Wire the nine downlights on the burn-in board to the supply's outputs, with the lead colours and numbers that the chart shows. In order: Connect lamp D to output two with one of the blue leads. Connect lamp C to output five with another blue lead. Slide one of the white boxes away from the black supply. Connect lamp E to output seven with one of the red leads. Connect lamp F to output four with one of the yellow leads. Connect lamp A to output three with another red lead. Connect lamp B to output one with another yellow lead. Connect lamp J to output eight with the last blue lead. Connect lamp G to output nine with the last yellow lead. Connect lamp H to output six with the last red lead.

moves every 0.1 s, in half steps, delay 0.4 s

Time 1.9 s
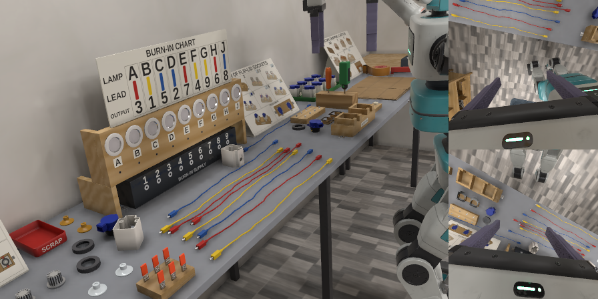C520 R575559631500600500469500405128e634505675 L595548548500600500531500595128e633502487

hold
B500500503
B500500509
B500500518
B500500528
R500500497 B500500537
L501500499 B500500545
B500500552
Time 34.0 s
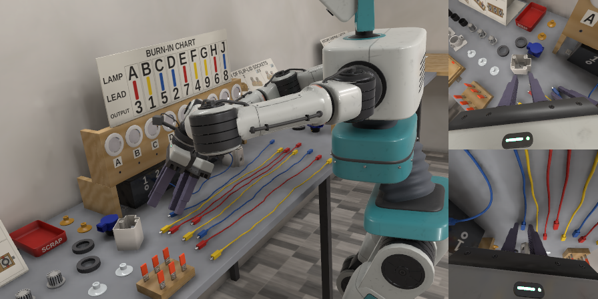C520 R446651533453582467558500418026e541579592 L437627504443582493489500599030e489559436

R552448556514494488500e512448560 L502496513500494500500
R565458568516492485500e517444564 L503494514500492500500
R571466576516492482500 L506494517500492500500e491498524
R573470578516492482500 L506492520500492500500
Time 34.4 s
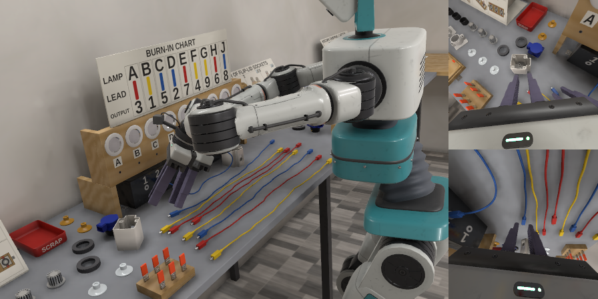C520 R448643536455583468558501419026e541572599 L438626505443582492486500599024e488559438

R574470576518492484500 L507492522500490500500
R574474576519490482500 L507494522500488500500
R573472578518490481500 L507494522500488500500
R574470579518492481500 L508496524500488500500
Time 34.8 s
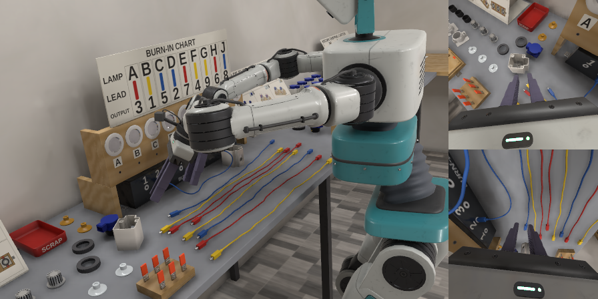C520 R462633551465591477563504422026e546560613 L438624509443582489481500598024e486558443

R574470579519492482500 L508498527500488500500
R573474580519492482500e534468534 L508502527500488500500
R570480583518492481500e538466532 L508506527500488500500
R569486588518492481500 L507510525500488500500
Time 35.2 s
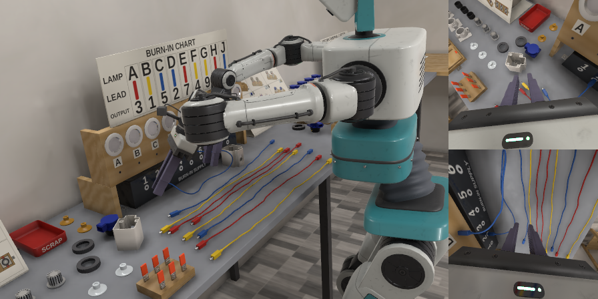C520 R478627568477597488568507427026e553553624 L440623514445582483472500596024e483558452

R565494592519490482500 L508514527501488501500
R561500594519490482500 L510518525501488501500
R555508597519492482500e532490524 L508522524500488500500
R549516597518494484500e529494521 L505524524500488500500
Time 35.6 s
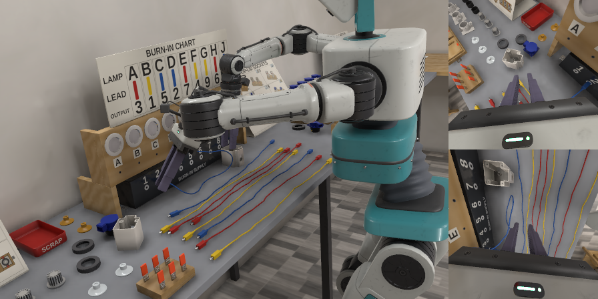C520 R493622586489599500573508432026e562547631 L442624520447582478463500593024e482560461

R547522597518494484500e529502521 L507526522500490500500
R544526597518492484500e528508520 L508528521500490500500
R541526597516492485500e525508517 L508526521500490500500
R541526597516492485500e523508516 L506528520500492500500
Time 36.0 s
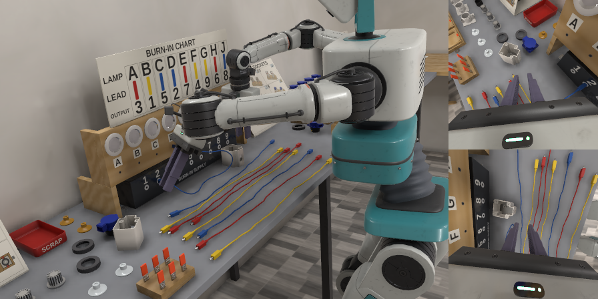C520 R505622608501599514579508439026e570545638 L443628525449582474454500589024e481563470

R542526599516492485500e522508515 L505526515500494500500
R541528597516494485500 L502524513501494501500
R541530595519494485500 L502524510
R542532593519492485500 L503522506500498500500
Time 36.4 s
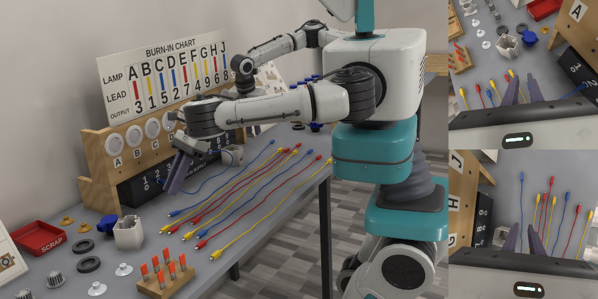C520 R515628629510596526583506444026e576547642 L445634530451582469447501585024e482566477

R542536585518492487500 L501516501500496500500
R540540575516492485500e509514505 L502514504
R531534555514494488500e501510501 L502512504
R520524535510496493500 L500510503
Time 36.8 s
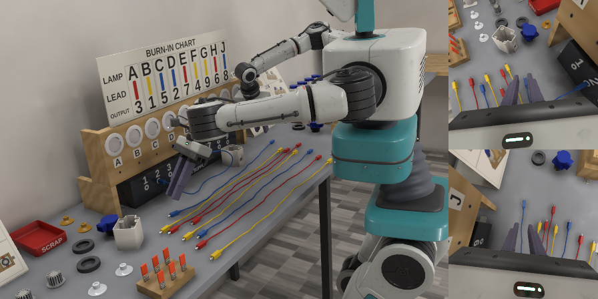C520 R524634651520590539586503450026e580550645 L446640532452582468444500583024e483569481

R511512515506498497500 L500504500501498499500
R503504506
L500500500500500500500
hold
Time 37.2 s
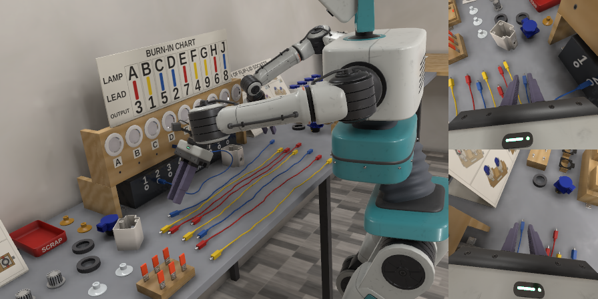C520 R532642666526583550589500454026e581553646 L446643533453582467443500582024e483571482

R499502499 L500502500
R499512499 L497512500
R499522499500502500500 L494522500
R499530499 L494528500
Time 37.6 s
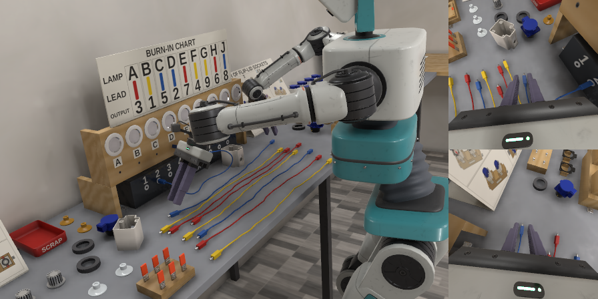C520 R533643667526582551589500455026e581554646 L446643533453582467442500581024e483571483

R497530500500502500500 L497530500
R500526500 L500526500
R500520500 L500520500
R500510500
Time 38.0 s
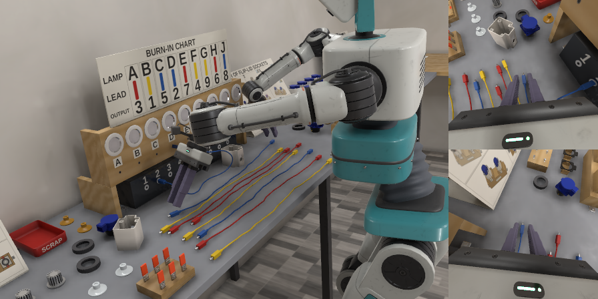C520 R532646667527582551589500454026e579556645 L445646533453582467442500581024e484573483

L500504500
R500500500 L500500500
R500500500500500500474 L500500500500500500476
hold
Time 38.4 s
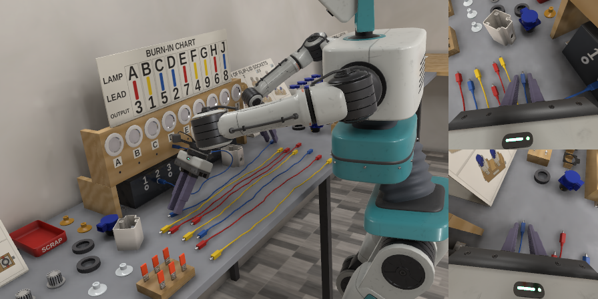C520 R532652667527582551588500453026e578559644 L445652533453582467442500581024e484575484

hold
hold
hold
hold
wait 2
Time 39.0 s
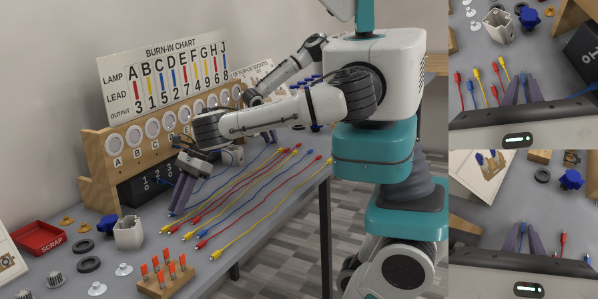C520 R532652667527582551588500453018e578559644 L445652533453582467442500581012e484575484

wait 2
R490486491499496501500 L500488503500502500500
R481470477499490501500 L502474507500506500500
R474456454500482503500 L503462508503514500500
R470448432500474503500e498462496 L505456510503520500500
R470444418499468504500e495458493 L507452510503524500500
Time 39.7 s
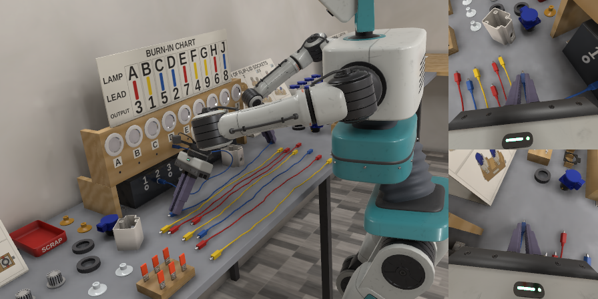C520 R531651666526582551589500455011e578558644 L445651533453582467443500582011e484574484

R472446412499464504500e494462492 L512454511503526500500
R472448409499464504500e491464489 L512454511504526498500
R471448408499464504500 L510454509504526498500
R472448406497464503500 L512456508503528500500
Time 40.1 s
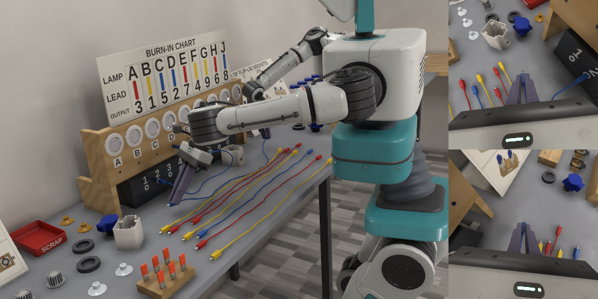C520 R525640652513583555596503473011e578551644 L446641535449582476455498589011e483569479

R472448406497464503500 L513456509503528500500
R471450408499462504500 L512456511504528498500
R466450409499462504500e476466473 L509460514504528498500
R458454415499464504500 L506462517504528501500
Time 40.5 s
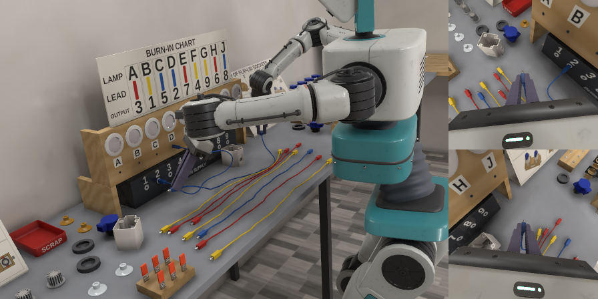C520 R519628632494583555600506501011e575543641 L449631538445583490475495597011e481563471

R447458427499464504500 L504464520504528501500
R432464441499462504500 L500466524504528498500
R417468451497462506500 L497468527504528498500
R404476466497464506500 L493470531506528500500
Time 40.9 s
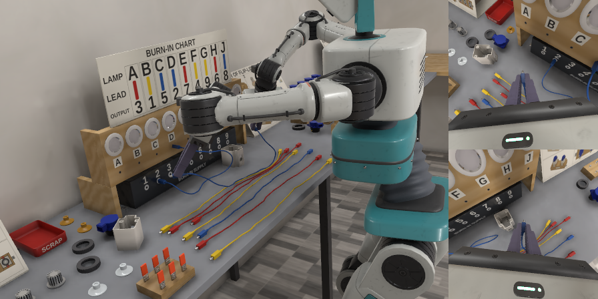C520 R512617611476583550595510529011e570536635 L451622541444583504496492600011e482558463

R393484480497464506500e484504488 L490474537506528500500
R388488489499466507500e481506485 L485478540504528501500
R388496495499468507500 L481482542504528501500
R402524500499470507500 L479484543506528500500
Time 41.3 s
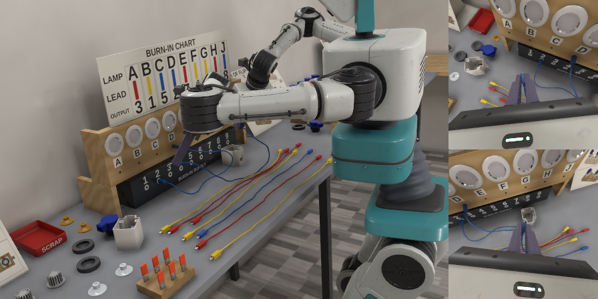C520 R494610600461583541583513554011e565535630 L450615547447583519518489598011e482556459

R421558503499474504500 L479490546506528500500
R451586506499482504500 L478502548504528501500
R476602508499490504500 L475516545504526501500
R490598507500494503500e490548499 L479526535503520500500
